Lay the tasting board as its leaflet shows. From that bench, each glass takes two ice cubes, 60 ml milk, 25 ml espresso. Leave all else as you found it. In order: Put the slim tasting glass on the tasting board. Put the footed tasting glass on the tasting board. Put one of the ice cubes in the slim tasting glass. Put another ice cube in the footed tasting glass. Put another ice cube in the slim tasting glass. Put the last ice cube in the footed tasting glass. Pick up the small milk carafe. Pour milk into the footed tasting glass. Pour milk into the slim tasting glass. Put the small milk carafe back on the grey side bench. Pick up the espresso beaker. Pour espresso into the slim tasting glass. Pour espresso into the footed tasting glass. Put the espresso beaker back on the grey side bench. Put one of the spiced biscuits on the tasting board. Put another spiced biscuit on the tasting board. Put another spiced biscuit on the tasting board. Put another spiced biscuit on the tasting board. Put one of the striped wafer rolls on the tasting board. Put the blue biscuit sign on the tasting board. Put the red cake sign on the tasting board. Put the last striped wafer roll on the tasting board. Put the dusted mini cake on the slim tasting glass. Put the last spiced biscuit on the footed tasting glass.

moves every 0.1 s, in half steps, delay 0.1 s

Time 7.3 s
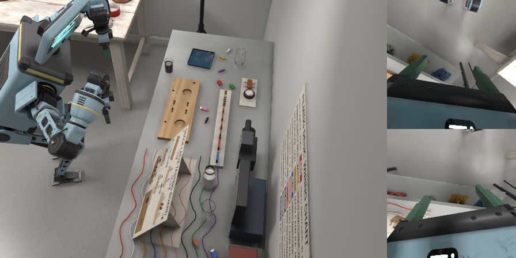C554 R410842523501600501476500597110e376823463 L398828611500600500477500597110e372798680

hold
R500494500 L500494500e506506499
R498480500e500484500 L498480500e515510494
R498464500500500498500e498468502 L496462498e515502490
R498452500e496456502 L498452500500500498500e511492487
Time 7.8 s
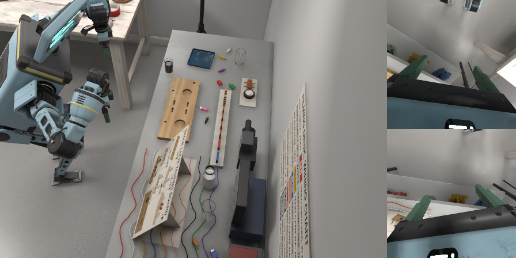C554 R409838523501600501476500597110e376821463 L398825611501600500477500597110e374799679

R498444500e498450504 L500446500e508486485
R500448500e498452504 L500450500e504480484
R502462500e498462502 L502462500e499476492
R502468500e498466502 L502468500e496470496
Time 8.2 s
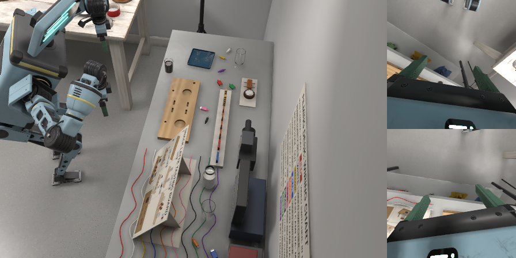C554 R409827523502600501476500597110e375811463 L398813611501600500476500597110e375796676

R502470500e498466502 L502470500e494466499
R502478500500500502500e496468500 L502478500500500502500e494470501
hold
L502502500
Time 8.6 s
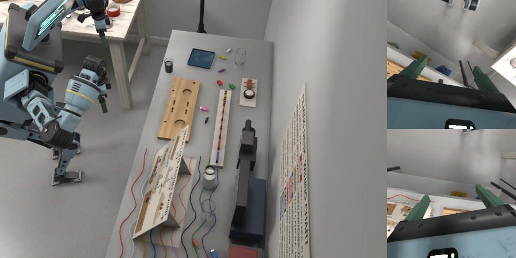C554 R409822523501600501476500597110e375804463 L398808611500600500476500597110e374789675

hold
hold
hold
R490498517500510500500 L490500517500500498500e490490523
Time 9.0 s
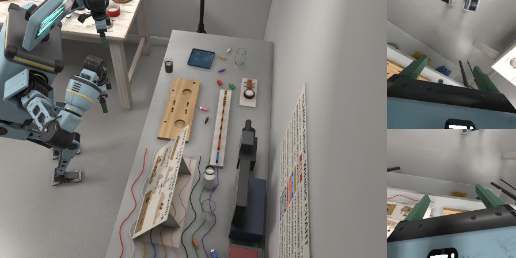C554 R410822523501600501476499597110e375804463 L398808611500600500477500597110e374789676

R480498536500520500500 L480504538500500496500e475480550
R466496557498532500500 L467506563501500494500e454468576
R456496572498540500500 L460508578503500492500e436462588
R454494578500544500500 L457506582503500492500e439480586
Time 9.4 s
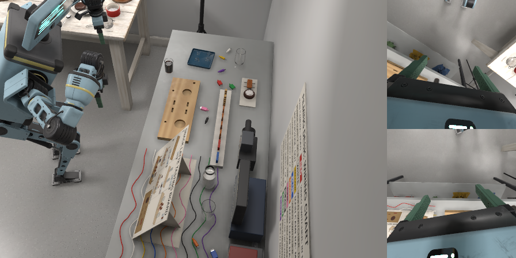C554 R404821532501600500495500600110e377801466 L393810621504600501477500597110e369785685

R458496570500542500500 L472504555501500494500e464498555
R475498544500526502500
L500500500
R500500498502502500500
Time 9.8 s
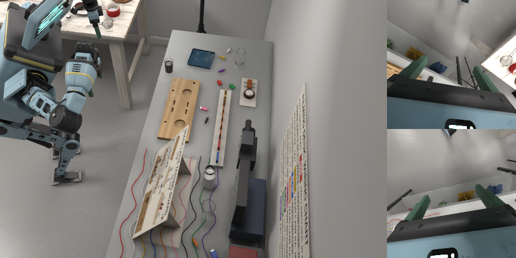C554 R397821545500600499518501598110e383793473 L389810631508600501477501597110e360783698

hold
hold
L511514513
L521530528502500498500
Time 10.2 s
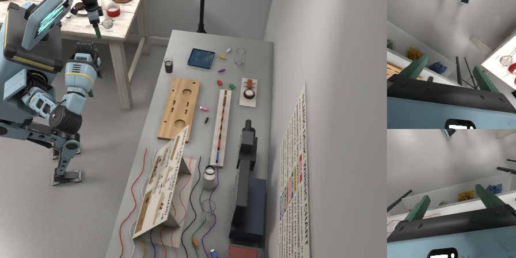C554 R397821545501600500519500598110e383793473 L389811631508600501477500597110e360783698

L516540560502500496500
L501544589501500494500
L483540605501500492500
L472530610503500492500e423540584
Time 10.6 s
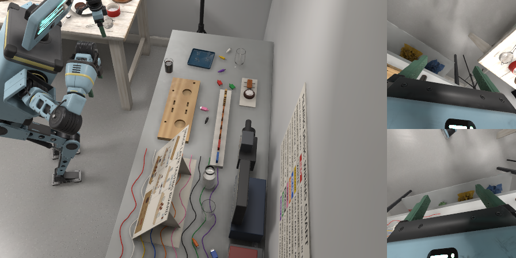C554 R397821545500600500519500598110e383794473 L391820646511599502477500597110e356790708

L462522609503500492500e407532579
L456516608503500492500
L451508603503500492500
L450504593503500494500
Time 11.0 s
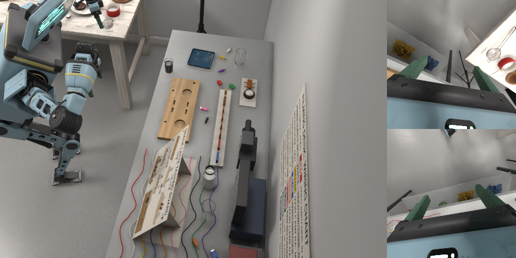C554 R397821545501600500519500598110e383794473 L383824669518598504477500597110e337798725

L461500568
L473496543
L486498521502500500500
hold
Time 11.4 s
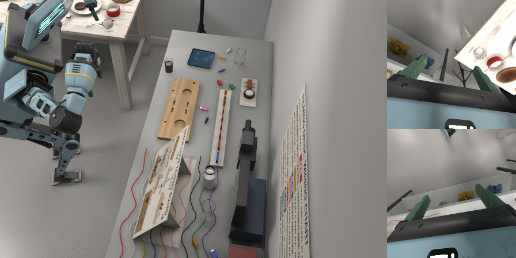C554 R397821545501600500519500598110e383794473 L375824683520598505477500597110e321804733

hold
L500498500
hold
L500500500 B501499499
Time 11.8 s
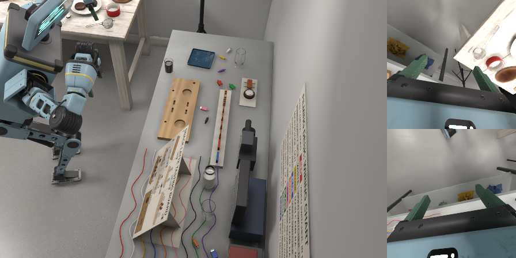C554 R397821545500600500519500598110e383794473 L375824683520598505477499597110e320804733

B502497499
B503494498
B505491496
B506488495
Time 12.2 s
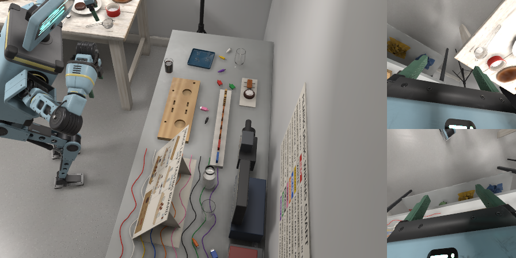C554 R398821543501600500519500598110e384794472 L377824681520598505477500597110e321804732

B508486495
B509484494
B510482492
B511480491
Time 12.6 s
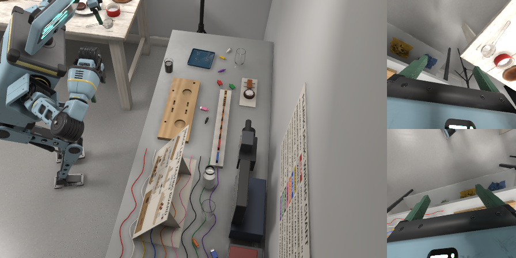C554 R402821535501600500521500598110e386794466 L383824674520598505479499598110e328804727

B512477491
B514475490
B515473489
B516471488
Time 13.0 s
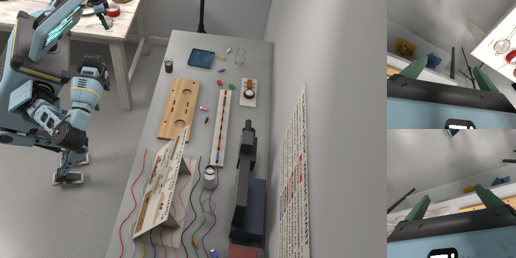C554 R408821523501600500524500597110e390794455 L393824663520598504482499598110e339804717

B516470488
B517468487
B518466487
B519465486
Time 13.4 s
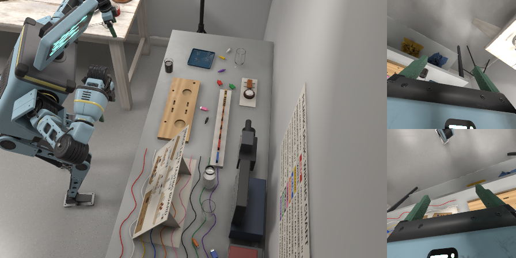C554 R416821507501600500527500596110e395794440 L406824647520598503486499599110e354804704

B520464485
B520463485
B520462485
B521461484
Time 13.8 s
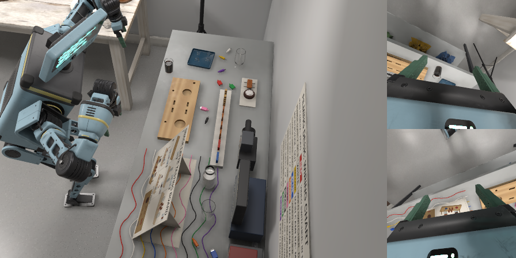C554 R424821488500600500532500595110e400794422 L421824629520598503490499600110e371804688

B522460484
B522460484
B522460484
B521460484
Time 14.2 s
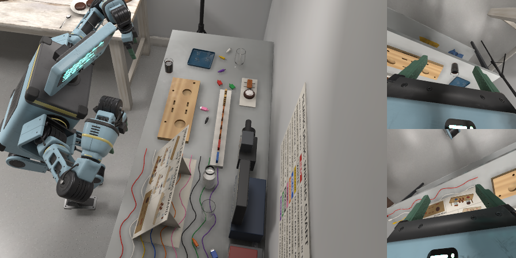C554 R433821467500600500536500593110e405794402 L436824607520598502495499600110e389804669

B521460484
B522460483
B522460484
B521460484
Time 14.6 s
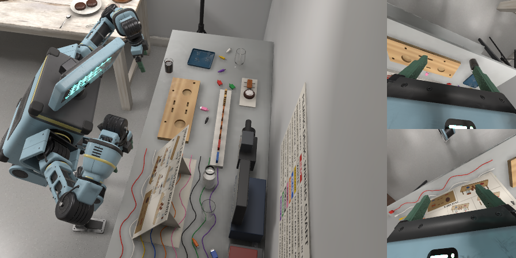C554 R439821445501600500541500591110e409794382 L450824585520598501500499600110e406804649

B520461484
B520463485
B520464486
B520465486
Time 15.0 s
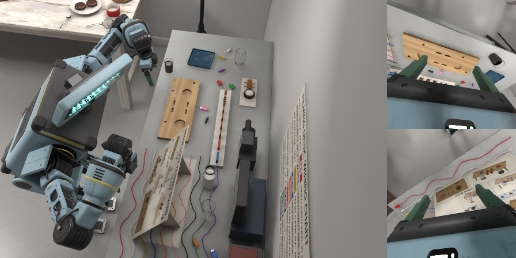C554 R445821424501600500545500589110e411794362 L462824563520598500505499600110e421804629

B519466486
B518467486
B517468487
B515471488
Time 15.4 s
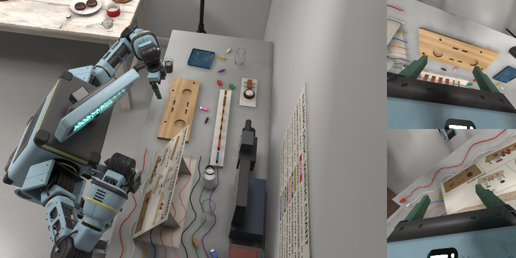C554 R449821405500600500549500587110e413794344 L472824543520598499509499600110e435804611

B514473489
B514475490
B513476491
B512478491
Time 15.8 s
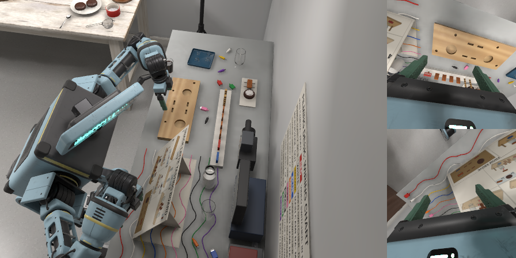C554 R452821390500600500552500586110e414794330 L479824528520598498512499599110e444804596

B511481492
B509483493
B508486494
B507488495
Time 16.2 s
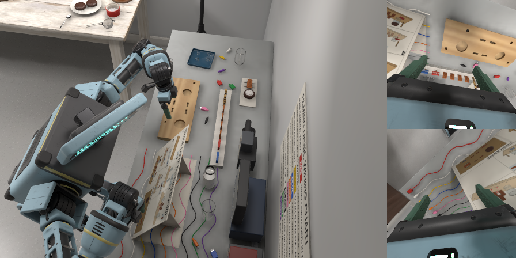C554 R454821380500600500554500584110e414794320 L484824516520598498515499599110e451804585

B505490496
B504493497
B503496498
hold
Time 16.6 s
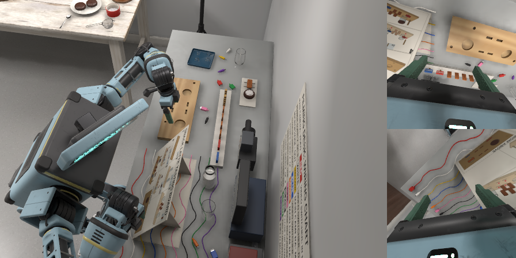C554 R454821374500600500555500584110e414794314 L486824511520598498516499599110e455804579

hold
hold
hold
hold
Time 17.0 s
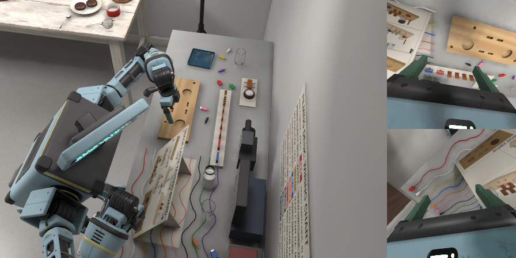C554 R454821374500600500555500584110e414794314 L486824511520598497516499599110e455804578

R512480503498492498500
R525458509496484496497
R549438515497470492500
R570428520495458487493
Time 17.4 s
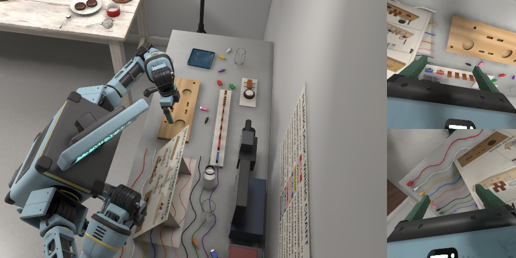C554 R458815376503600498547500588110e417791316 L487824511520598497516499599110e455804578

R588432523494446483500
R598442528496440479490e551474546
R603460531498436478500e544488537
R605474531501434476496e543500533
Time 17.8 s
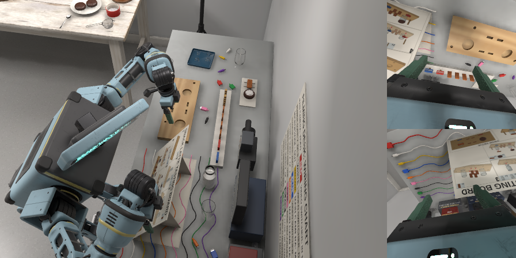C554 R478800381516599499508499600100e428785325 L487824511520598497516499599110e455804578

R603492533505434476500e540514524
R599504535507434477497e538526518
R593520536508434477500e535536512
R589532538512434479496e533542510
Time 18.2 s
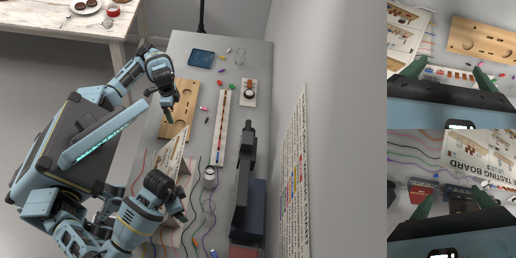C554 R499799388530595514459500591093e437787331 L487824511520598497516499599110e455804578

R581546537514434481500
R573560536516434482497
R561572535520434484500
R551582534521434488497
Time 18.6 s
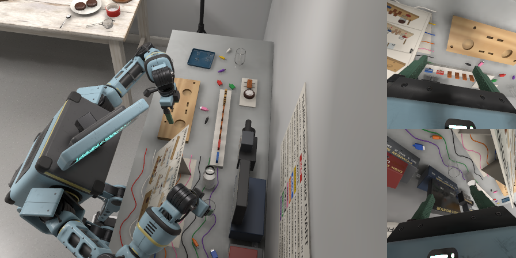C554 R516810396529588539420500560086e445798333 L487824511520598497516499599110e455804578

R539594530521436490500
R529604531521438492500e528576523
R517604526519446494500e522564522
R508598521515456496497
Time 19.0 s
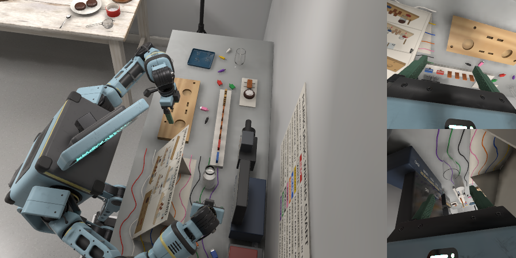C554 R524831403510578561401499517083e452815337 L487824511520598497516499599110e455804578

R501576514508472499500
R499548512504484498500
R499522506
R500506502500498500500
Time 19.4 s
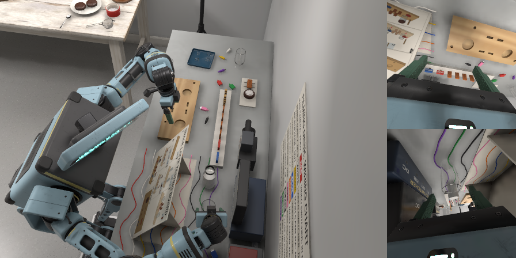C554 R524846406499574567400500498080e455825341 L487824511520598497516499599110e455804578

hold
R500500500
R500504502500500500494
R501516514
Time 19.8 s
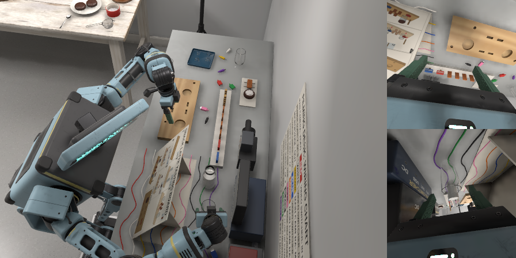C554 R524846406498574567400500498079e455825342 L487824511520598497516499599110e455804578

R501532528
R500544540
R500546542500502500500
R498542536
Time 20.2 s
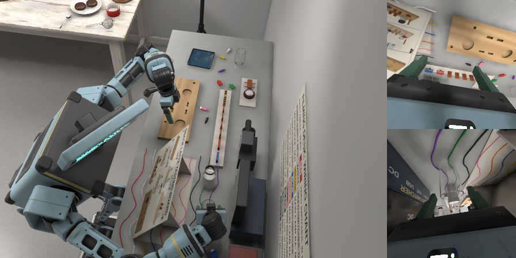C554 R524853412498574567400500498074e456829344 L487824511520598497516499599110e455804578

R499532530500500500497
R500518518500500500497
hold
hold
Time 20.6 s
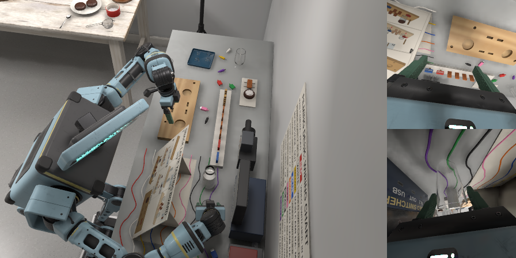C554 R524859418499575567400500498071e457833346 L487824511520598497516499599110e455804578

R500500498500500500483
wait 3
R500500500500500500495
hold
hold
R500482500 L521508508500500498500
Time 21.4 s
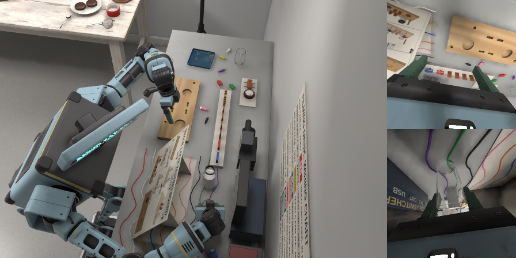C554 R524859418499575567400500498057e457833346 L487824511520598497516499599110e455804578

R500464496e500476496 L544516517499500494495
R498458478500502500500 L571528530497500490500
R493466453500506500500 L593534536497500486494
R487466428502510500500 L606538539498500482500
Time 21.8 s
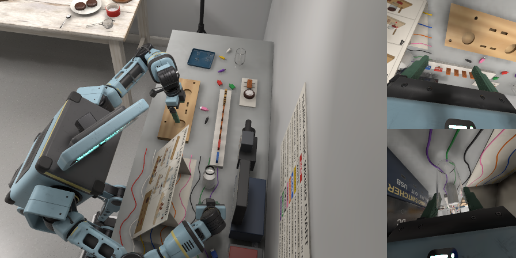C554 R524853416499575567400500499057e457829345 L496827514524597496516500599105e454807580

R485464410500512500500 L612538542497500476495
R480464399500514500500e454482439 L612540544497500474500e489520511
R476464399500518500500e444482436 L612538544497500474494e493516507
R471468398500520500500e440486437 L612536542497500474500e500518504
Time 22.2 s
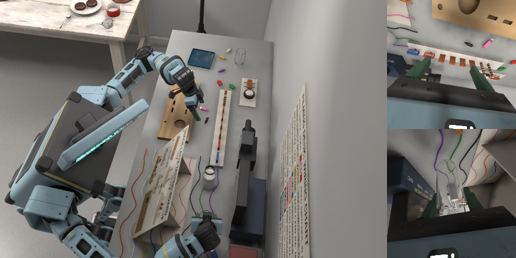C554 R521846397506574567400500508057e448826333 L519836523539592494516500599095e452813582

R465470398500520500500e432490439 L612538542495500471495
R456474405500520502500e426492442 L612538542495500473500
R445476410500522502500e418492443 L610538542497500476497
R434482417500522500500e405494444 L606536539498500478500
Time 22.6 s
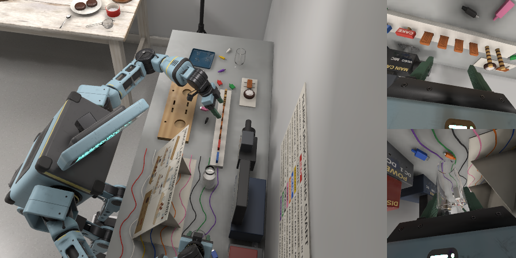C554 R513839375516574565403500524057e434824320 L544844532555583491516500599084e453817581

R421486427500522500500 L599534537498500482500
R409492446500522502500 L575524528497500488500
R402496461500520502500 L550516517499498492500
R396498477500518500500 L525508509
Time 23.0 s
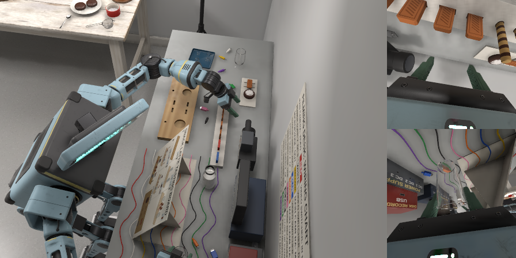C554 R496836360527574561408500540057e411823308 L564851540565576489516500599081e459820577

R393500489500518500500
R395502503500514500500
R404504510500512500500
R428504513500508502500
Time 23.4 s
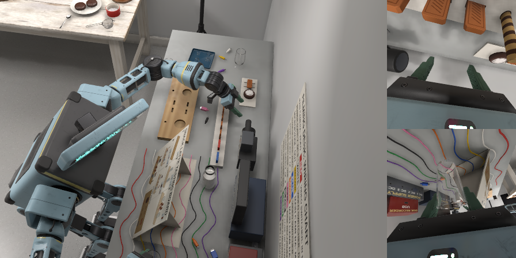C554 R473836357535574557415501552057e382818305 L567852541566574490515500599081e460821576

R453502509502504502500
R477500506
Re494506499
R500500500
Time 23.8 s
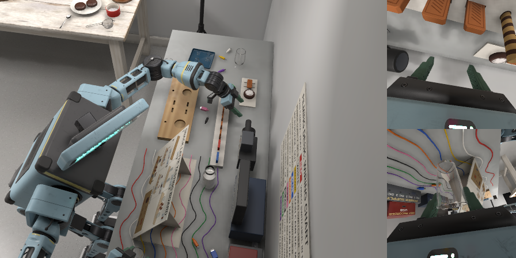C554 R462837359537574556417500556057e369814307 L567852541566574490515500599081e460821576

hold
hold
L500498500
R500492500e498488500 L500490500e500504500
R500478500e496472502 L500476500e500504496
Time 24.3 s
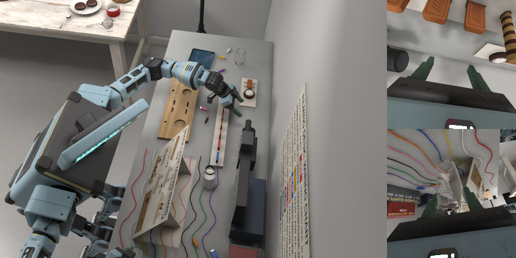C554 R462837359537574556417500556057e369815306 L567852541566574490515500599081e460821576

R500464500498500498500e496462502 L500464500500500498500e501500494
R500452498e498460500 L500454500e503494490
R498454498e500458500 L500456500e503486490
R500460500e500460500 L500460500e501480492
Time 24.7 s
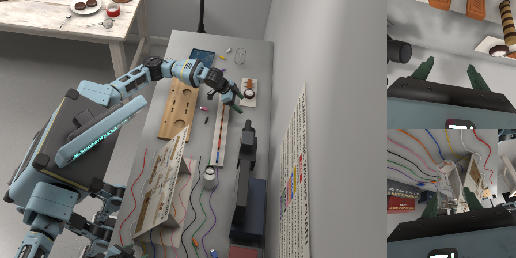C554 R461829359538574555417501556057e369808307 L567844541567574490515500599081e461821575

R500464502e500462500 L500462500e501478492
R500456500e502460500 L500458500e501476492
R500458500e500462500 L500460500e501476492
R500464500e500464500 L500466500e501476492
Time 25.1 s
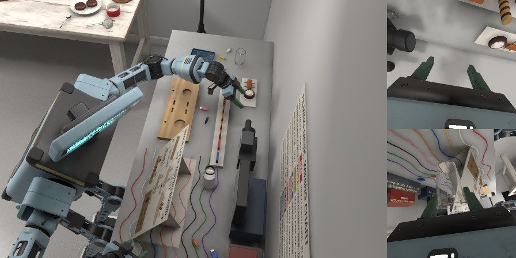C554 R461820359538574555417501556057e369799307 L567835541567574490515500599081e461816573

R502460500e500462500 L502460500e501474492
R500462500e502466500 L502462500e503476490
R500466500e500468500 L500464500e501478492
R500468500e500468500 L500470500e499480492
